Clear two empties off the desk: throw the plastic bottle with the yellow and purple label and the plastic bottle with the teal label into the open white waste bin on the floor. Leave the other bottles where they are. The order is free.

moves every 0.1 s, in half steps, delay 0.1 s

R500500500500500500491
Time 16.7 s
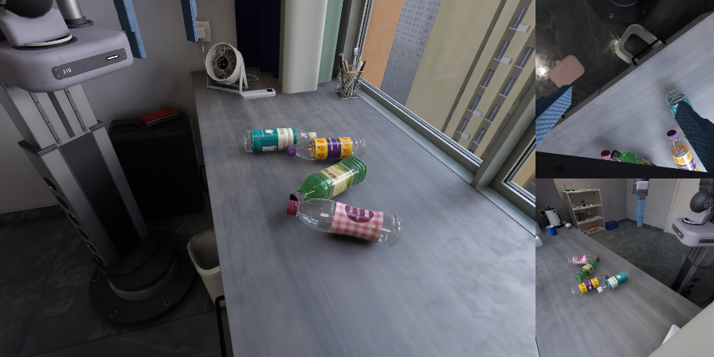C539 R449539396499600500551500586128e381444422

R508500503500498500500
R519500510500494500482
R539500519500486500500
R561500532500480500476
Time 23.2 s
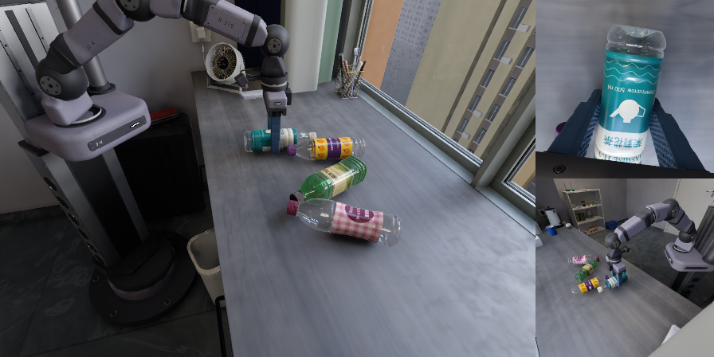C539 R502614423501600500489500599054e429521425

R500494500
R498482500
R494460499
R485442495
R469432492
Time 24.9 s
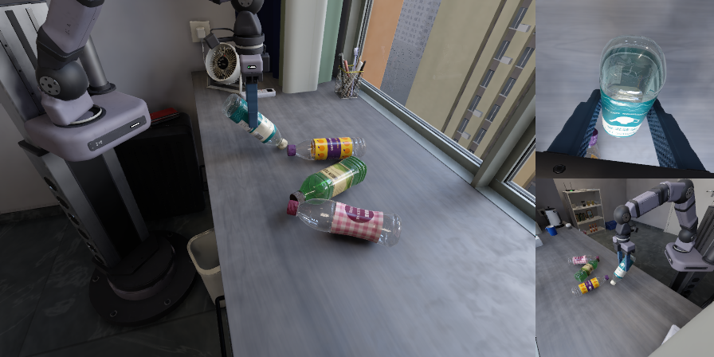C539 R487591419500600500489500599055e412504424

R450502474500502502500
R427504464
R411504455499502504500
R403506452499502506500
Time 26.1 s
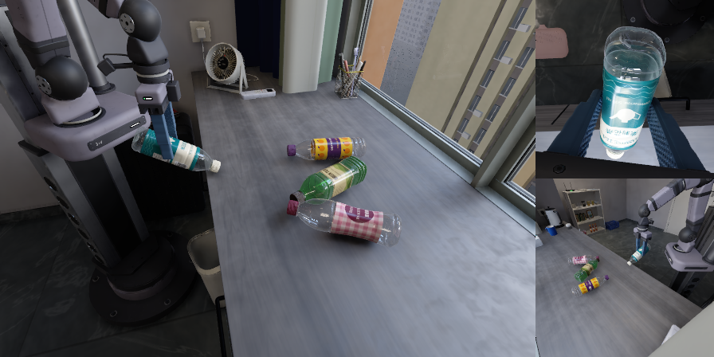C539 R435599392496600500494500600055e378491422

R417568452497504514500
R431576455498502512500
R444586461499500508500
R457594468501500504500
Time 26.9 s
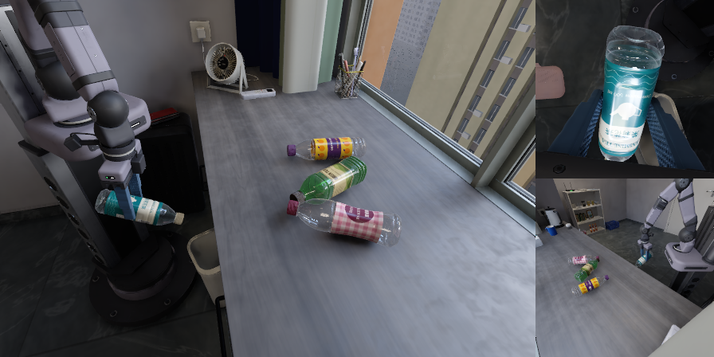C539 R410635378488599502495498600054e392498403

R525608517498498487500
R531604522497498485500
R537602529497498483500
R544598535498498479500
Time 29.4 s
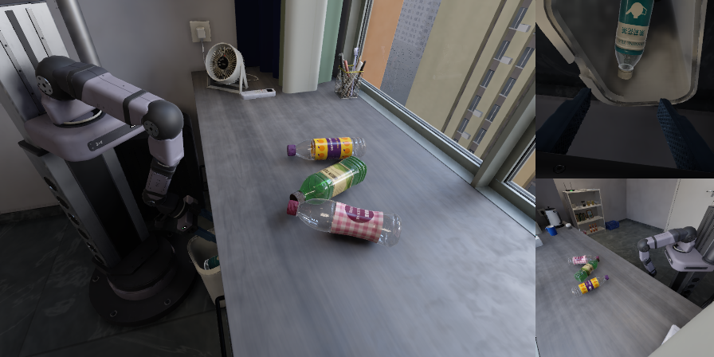C539 R454705418563577511483500599082e436579399

R493490484497500506500
R485476469494498511500
R477460449491496517500
R468446433488496520500
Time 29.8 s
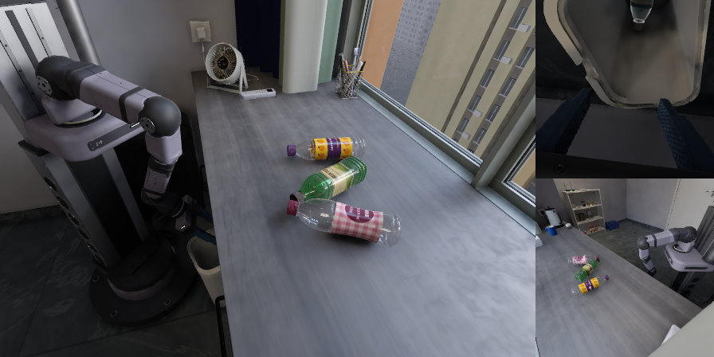C539 R453702414560580509483501598082e436574396

R463436426483498523500
R465426426483498525500
R470418433485498524500
R474412440487498524500
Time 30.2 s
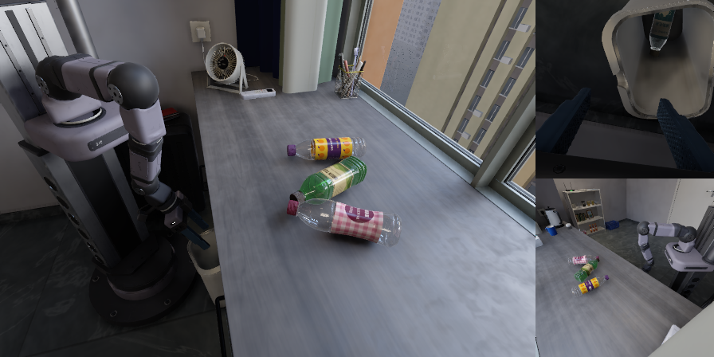C539 R445688399546589502479509597082e430551387

R481406448487498524500
R488400455488498522500
R493398462490498519500
R498396469493500517500
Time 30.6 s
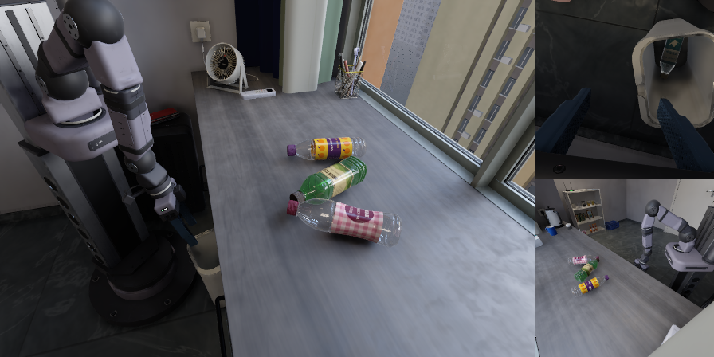C539 R441667387530595494475514596082e419523391

R500392476491500517500
R504390480491500515500
R506390487492502513500
R512390490492504509500
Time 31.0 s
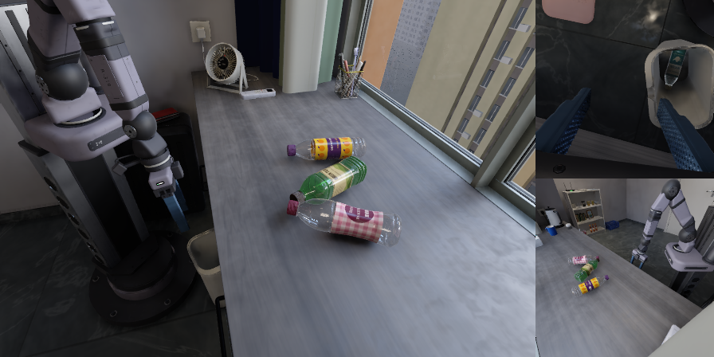C539 R440641381518598487473518595082e400500408

R519390495493504507500
R529394505495504505500
R542400514498506502500
R557408521503506496500
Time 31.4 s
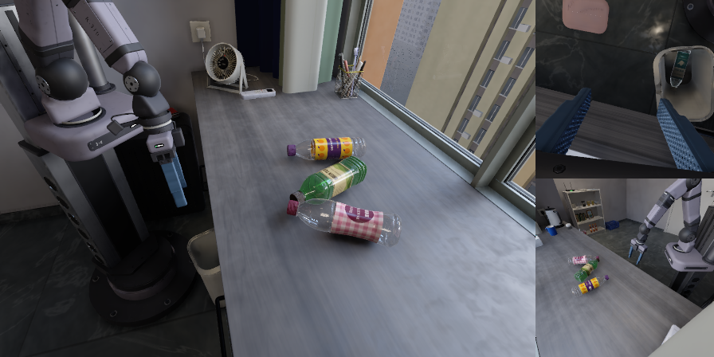C539 R444620380513597482475521595082e389494416

R572418528505504493500
R583434534508504491500
R593446538508504489500
R599458539510502488500
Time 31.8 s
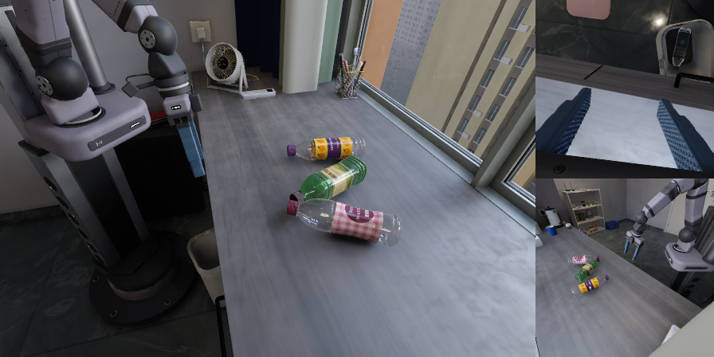C539 R459602386517597484480519596082e386492420

R603466537513502486500
R605474538513504486500
R607478536510504488500
R607478536510504488500
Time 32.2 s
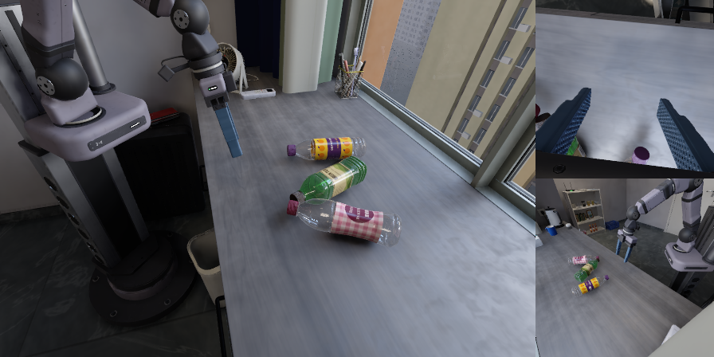C539 R481594394525596491484513598082e395496419

R607480536511504486500
R605482536511504486500
R607482536510506488500
R604484533510506488500
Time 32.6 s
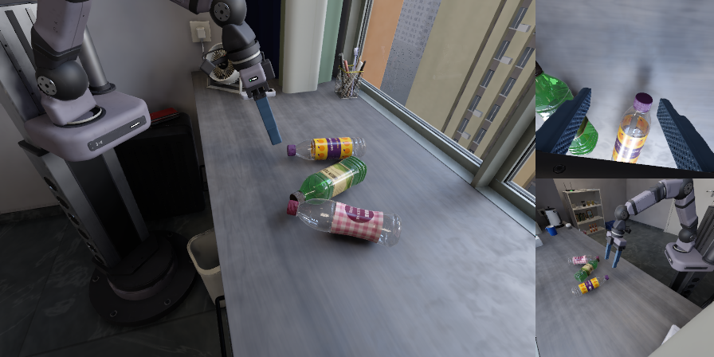C539 R505590401533594498488507599082e409502419

R596486532510504488500
R575486526508504487500
R550490517
R527494509501502494500
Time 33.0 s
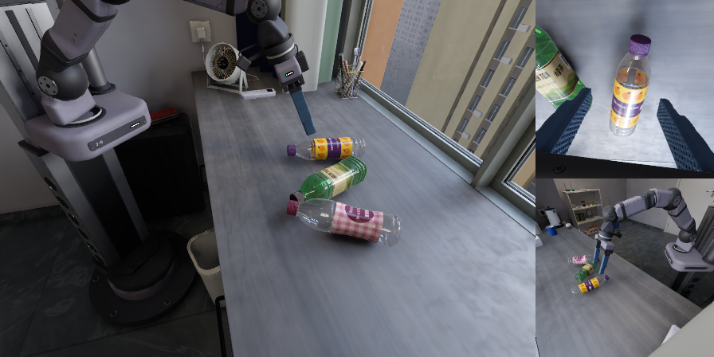C539 R525587408540591503492500600082e421512419

R512498502501500496500
hold
hold
hold
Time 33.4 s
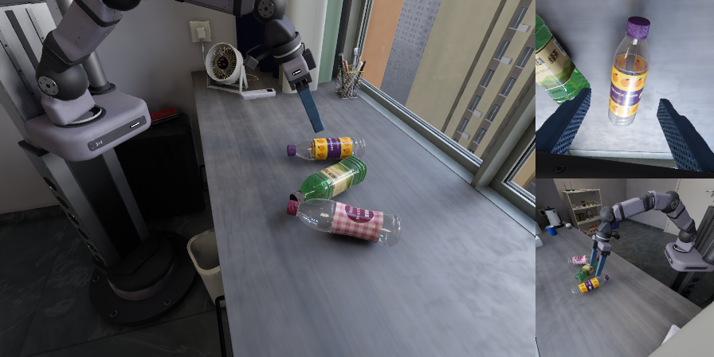C539 R529586409542590503493500600082e423514419

R504508501
R512520502
R522542504
R529558505
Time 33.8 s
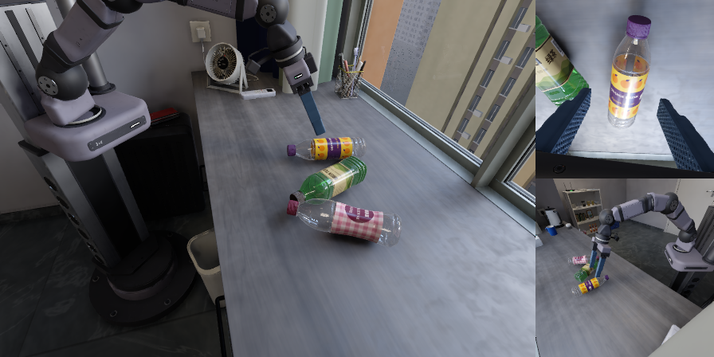C539 R530589410543590503493500600082e424516419

R537572507
R539578507
R533568506500500500500
R526552505
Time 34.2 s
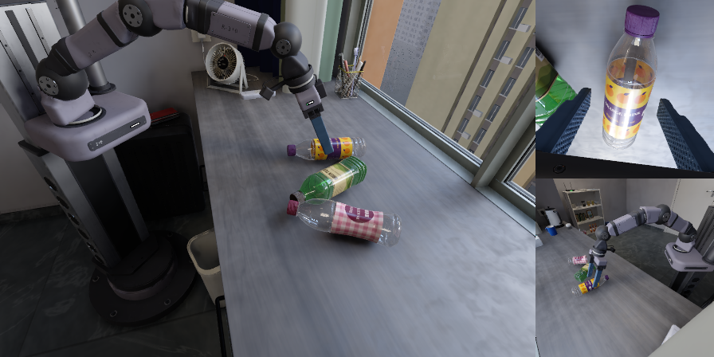C539 R538605411542591503493500600082e432527419

R516536501
R510524500500500500460
R506510499500500500460
R504504501500500498460
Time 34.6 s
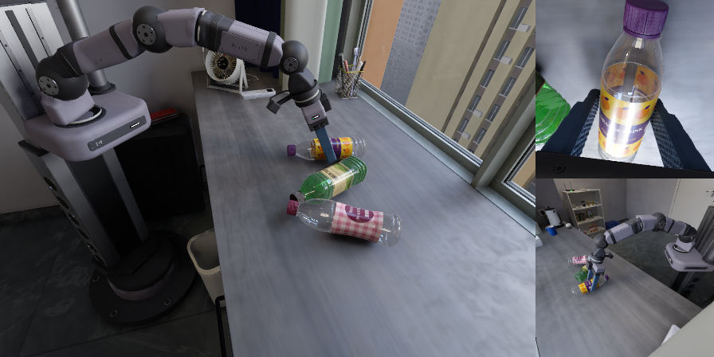C539 R541612411542591503493500600057e436535419

R502504500500500498490
R500504500500500500490
R500504500500500500490
R500502500500500500490
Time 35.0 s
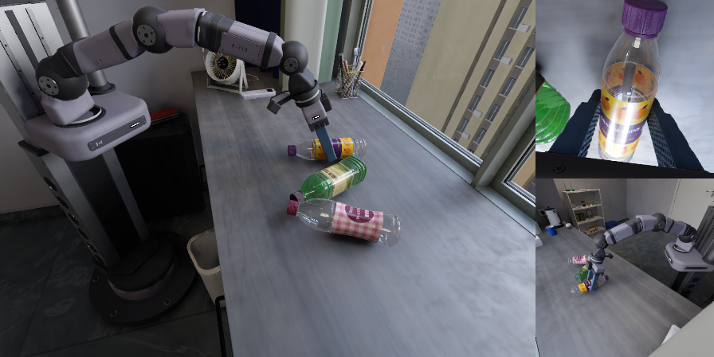C539 R541612411542590503493500600053e437535418

R500496500
R498484500
R492460499
R485442495
R469432492
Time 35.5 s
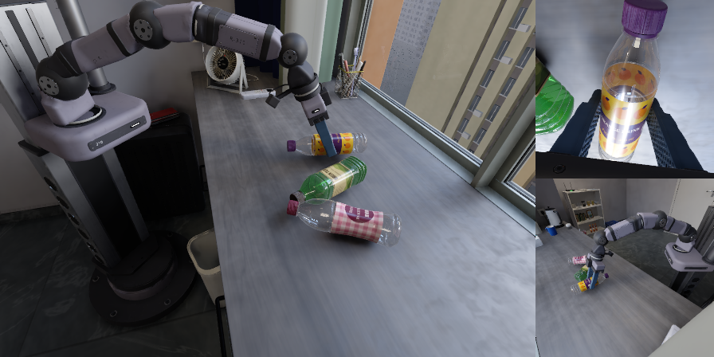C539 R540605411543590503493500600052e434531418

R455430490
R450440487
R454456487
R465474491
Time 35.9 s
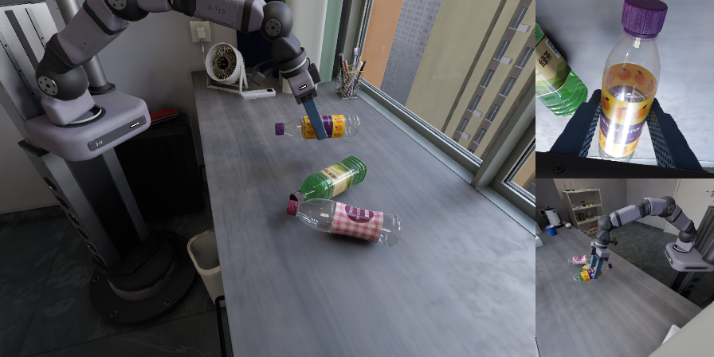C539 R531593409543590503493500600052e427519418

R479484494
R490494498
hold
R500500500
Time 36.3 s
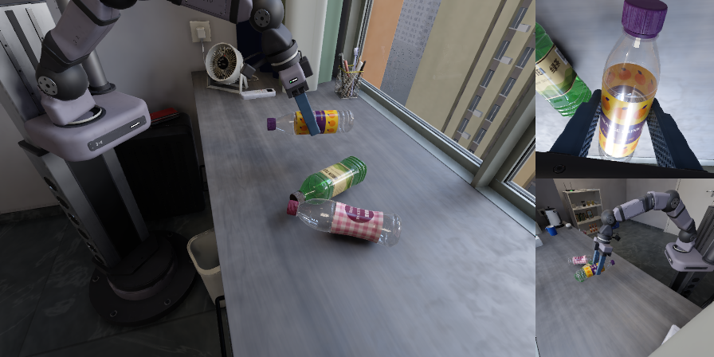C539 R527590408542591504493499600052e422514418

hold
R498500500
R488500498500496500500
R473502493502494498500
R445504488509490498500
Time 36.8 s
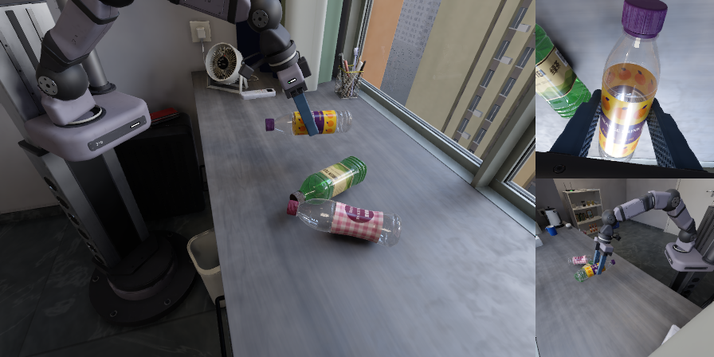C539 R525590407542590504491499600052e421513418

R422506483513484498500
R406506481513482498500
R396508479514480499500
R392510478515480497500
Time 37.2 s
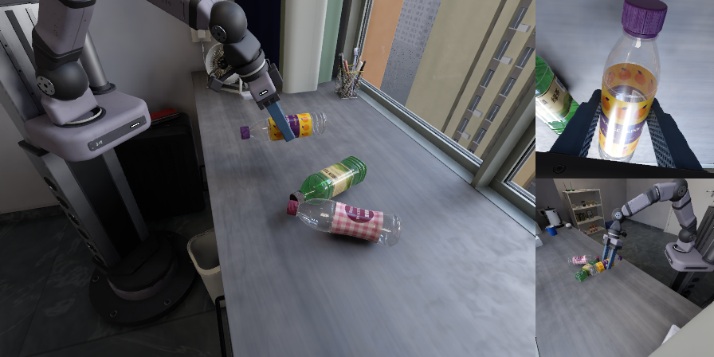C539 R507591404544588517480491597052e410504415

R392512478513478496500
R394514478511478496500
R394514478511478496500
R392516480513478494500
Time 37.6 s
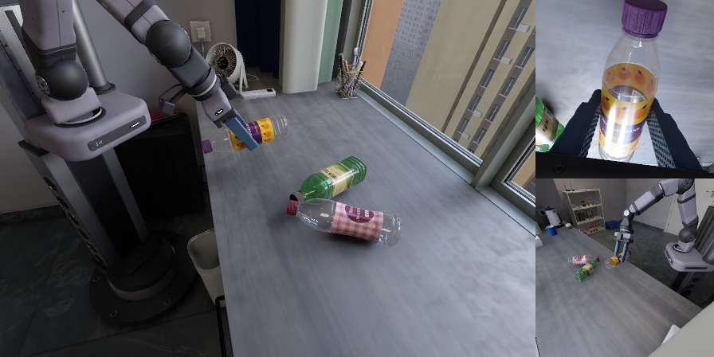C539 R484594399543584532464483592052e397497411

R392518480514476492500
R393522482512476492500
R393526484512478492500
R395532485512478492500
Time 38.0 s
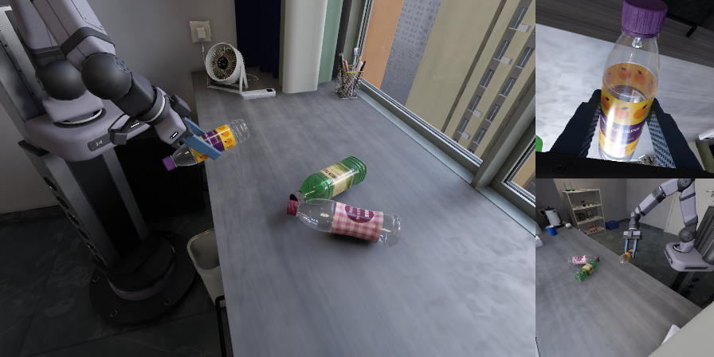C539 R460598395543577547448478583052e389496407

R395538485512478492500
R399546487514480492500
R402556490513482494500
R410566491511482494500
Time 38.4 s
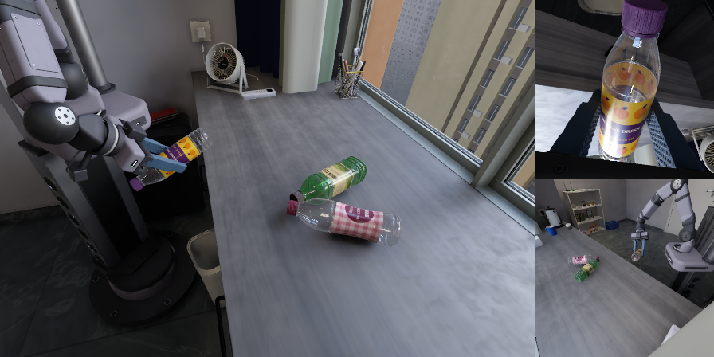C539 R438606393541568561435475572052e386499396

R418576493511482496500
R429588497509484498500
R443596500507486497500
R457602502505486497500
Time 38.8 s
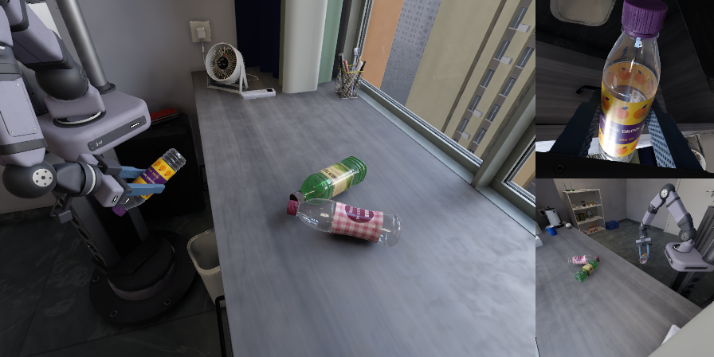C539 R420626392536560572425472560052e385515374

R471608505502488498500
R486610510500490500500
R497610514498490500500
R509608518498492500500
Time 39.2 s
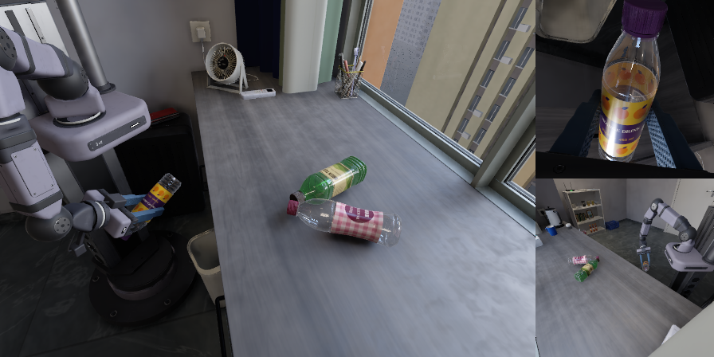C539 R416650394530558576420472553052e389535361

R518604522500494500500
R530602526500496500500
R539598530500496500500
R549592531
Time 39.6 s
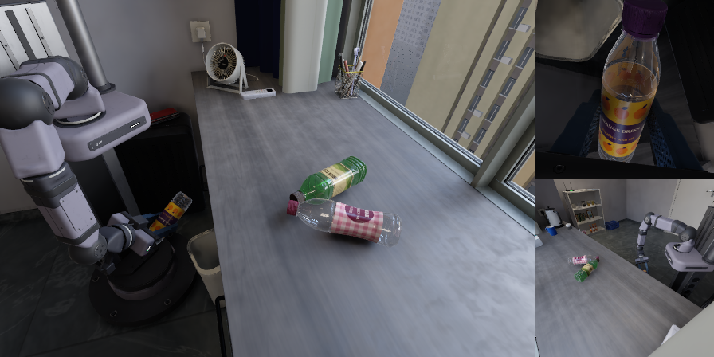C539 R421670399527557578418472549052e395552358

R557586535500500500500
R564580536502502498500
R572572538505504497500
R580564539505504497500
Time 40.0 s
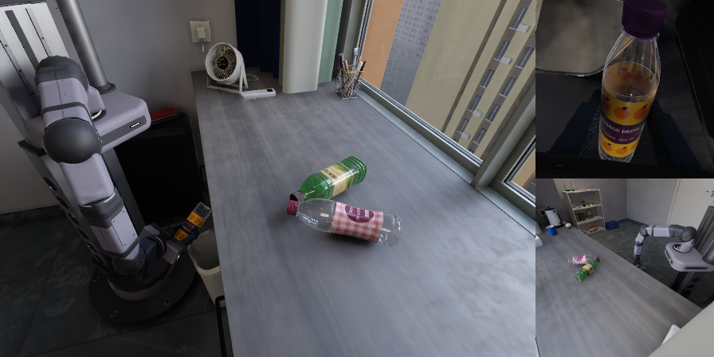C539 R434688407526555580417471547052e406572363

R584558540505506497500
R575548534505506497500
R564538530505504497500
R547526521502504498500
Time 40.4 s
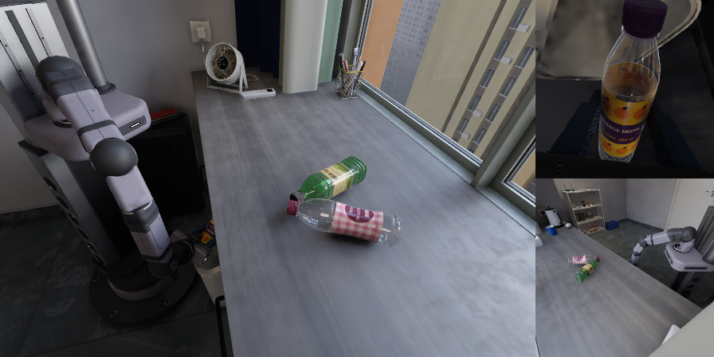C539 R450701415528551581417470548052e415589373

R530516512500504498500
R516506503
R506502501
hold
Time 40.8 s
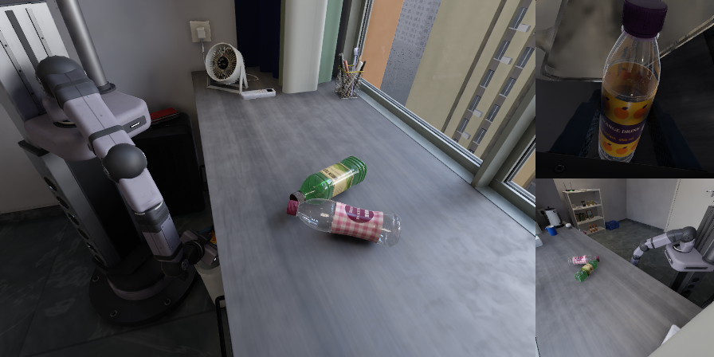C539 R456704418530550581418471549052e416596379

hold
R500498500500500500530
hold
hold
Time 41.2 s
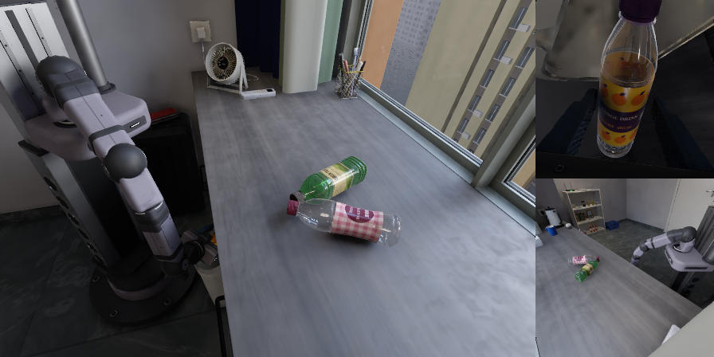C539 R456704418530550581418471549081e416596379

hold
R498500498
R497494493
R495486485
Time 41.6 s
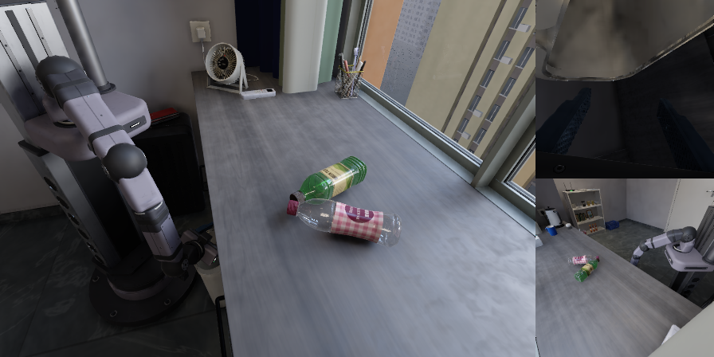C539 R456704418530550581418471549082e416596379

R489474470
R482464456
R478452443
R475444436
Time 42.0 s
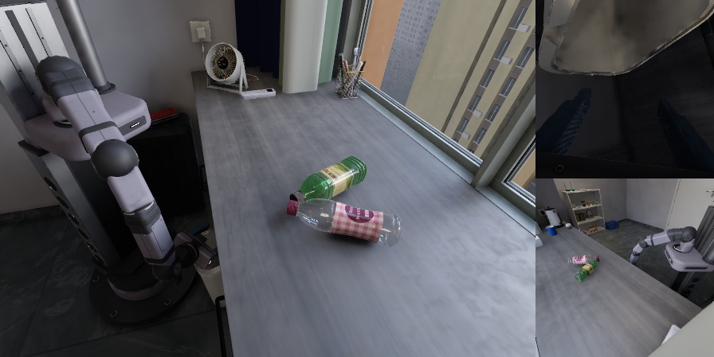C539 R453697410531550581418471549082e415591374

R478448441
R480456452
R486470467
R491482480
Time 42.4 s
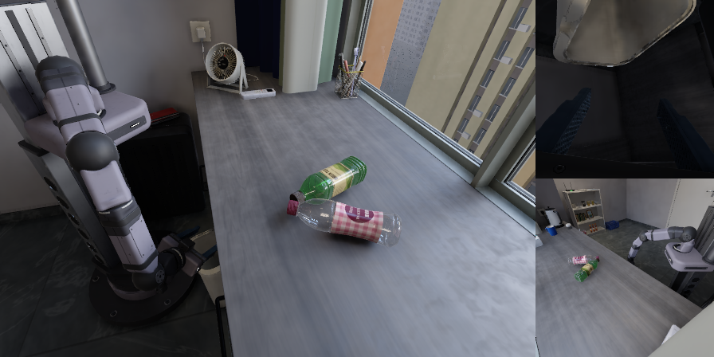C539 R448686397531551581418471549082e409580366

R498492491
hold
hold
hold
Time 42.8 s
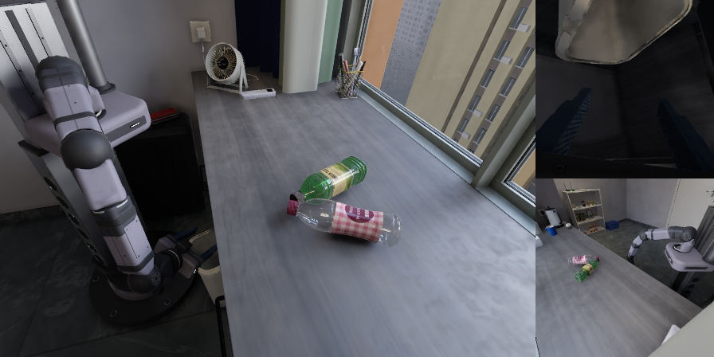C539 R448685396530550581418471549082e409580366

hold
hold
hold
hold
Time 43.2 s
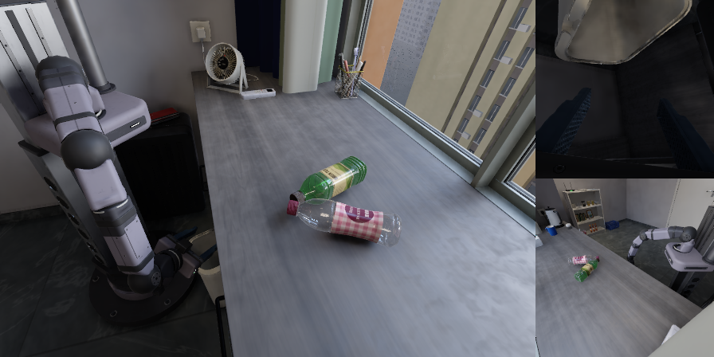C539 R448685396530550581418471549082e409580366

hold
hold
hold
hold
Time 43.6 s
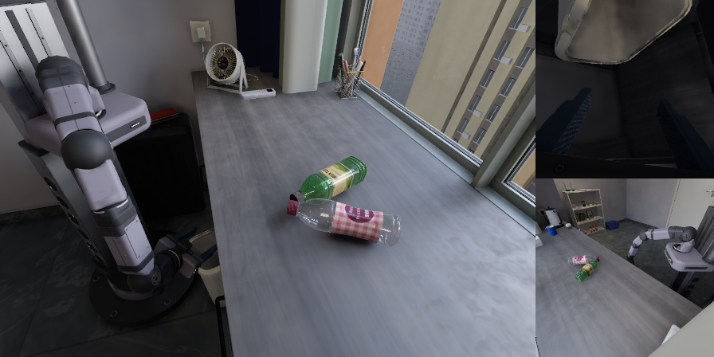C539 R448685396530550581418471549082e409580366

done
